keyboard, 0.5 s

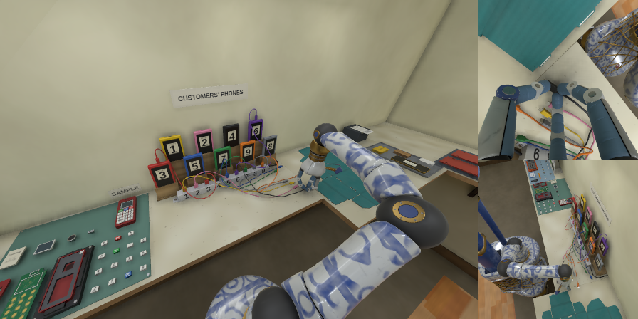R 292 497 502, -4 100 -3, -74 -5 -67, 10, tips 0 -22 145, 8 2 145, -8 3 145. Base. Head -26 35. Camera 515, 0 57 82, 100 0 0

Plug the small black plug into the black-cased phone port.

> r20 x10
